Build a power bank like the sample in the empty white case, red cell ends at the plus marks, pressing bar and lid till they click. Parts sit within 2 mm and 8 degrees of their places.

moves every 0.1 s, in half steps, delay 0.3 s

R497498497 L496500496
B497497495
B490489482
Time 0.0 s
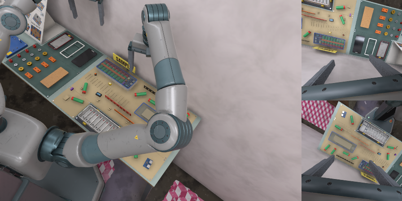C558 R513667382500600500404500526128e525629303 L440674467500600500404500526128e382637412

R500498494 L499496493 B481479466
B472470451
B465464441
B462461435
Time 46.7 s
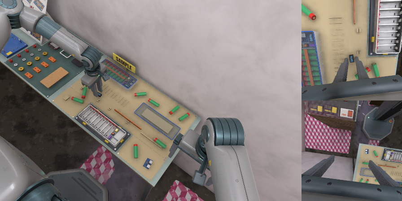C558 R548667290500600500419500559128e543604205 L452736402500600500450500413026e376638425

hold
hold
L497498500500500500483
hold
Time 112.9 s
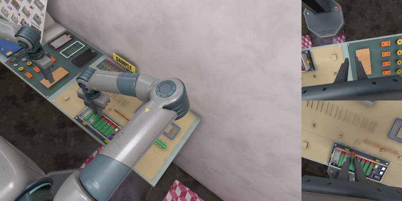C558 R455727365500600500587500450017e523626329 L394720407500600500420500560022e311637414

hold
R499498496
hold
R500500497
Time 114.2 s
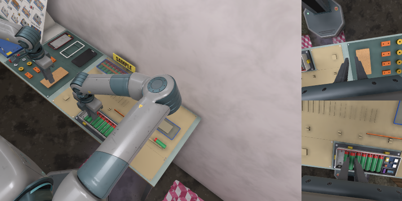C558 R452733364500600500580500440017e521629332 L394720407500600500420500560022e311637414

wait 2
R514480492501492501500
R536464485501482501500
R576460472500460500500
R611468460500440500500
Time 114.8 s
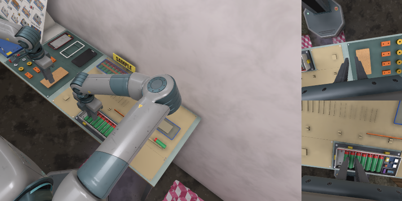C558 R452733364500600500580500441022e521629332 L394720407500600500420500560022e311637414

R641480448500424500500e603492388
R658488443500416500503e607496371
R664492441500412500500
R667496441499410499500
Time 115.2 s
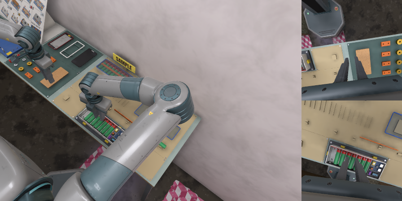C558 R467727359500600500594500466022e534626319 L394720407500600500420500560022e311637414

R668498439499408499500
R668500439499408499500e575514349
R668504439500408500500e562518353
R664506441500410500503e550518358
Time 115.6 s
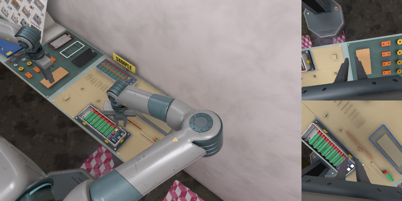C558 R490726352500600500600500508025e547626302 L394720407500600500420500560022e311637414

R651512444500418497500
R630518451500430497500
R599530464500446497500
R567536475499462499500
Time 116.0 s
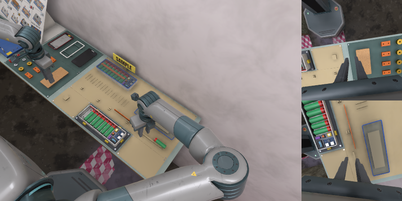C558 R517727343499600500584501555028e558629277 L394720407500600500420500560022e311637414

R539528485499478499500
hold
hold
hold
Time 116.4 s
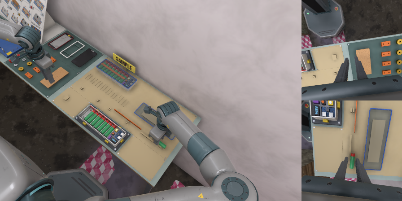C558 R533732337500600500564500577028e562633263 L394720406500600500420500560022e311637414

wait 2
R501510499
R503520497
R502526496
R500524497
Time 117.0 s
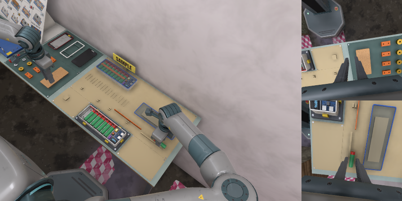C558 R534733336500600499562500578028e562635262 L394720407500600500420500560022e311637414

hold
R499508499501498501482
hold
hold
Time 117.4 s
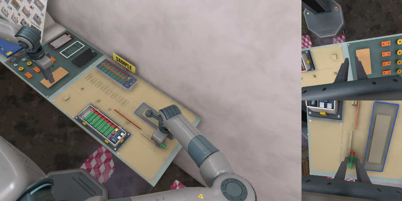C558 R534737336500600499562500578028e562637263 L394720407500600500420500560022e311637414

R499500499501500499500
R499496499
R494472500500502500500e497482503
R484444504500508500500e496468501
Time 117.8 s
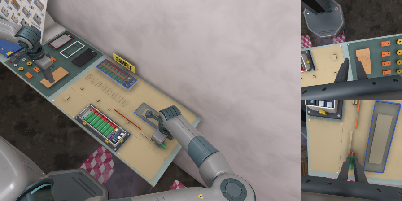C558 R534738336500600500562500579017e562637263 L394720407500600500420500560022e311637414

R452420516500524500500e488450525
R414412529500540500500e482444550
R379426544500558500500e469446593
R353446554500570500500e460452618
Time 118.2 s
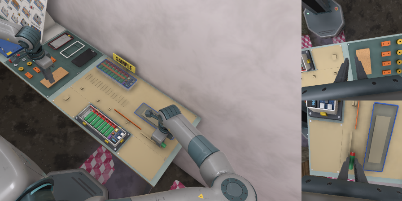C558 R534734337500600500563500578017e562635263 L394720407500600500420500560022e311637414

R337468558499578501500e450460639
R332482561500580503500e437466648
R327490559500582503500
R327496559501582501500
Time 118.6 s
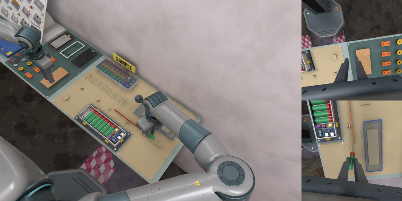C558 R517723343501600500581499558017e558626274 L394720406500600500420500560022e311637414

R327498559501584501500
R329502561501584501500e392490647
R329504561501584501500e380492641
R333510559501582501500e374498631
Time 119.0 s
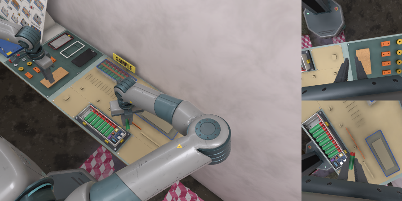C558 R491720353500600500599500517017e547621299 L394720407500600500420500560022e311637414

R346516553501574501500e377504614
R366524545501564501500
R400532534501548501500
R433538522501534501500
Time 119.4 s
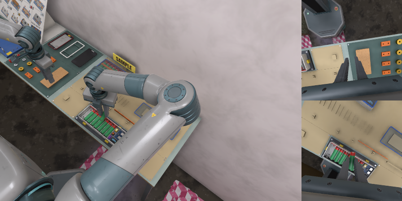C558 R463721364500600499596499471017e528619322 L394720407500600500420500560022e311637414

R463530510501520501500
hold
hold
hold
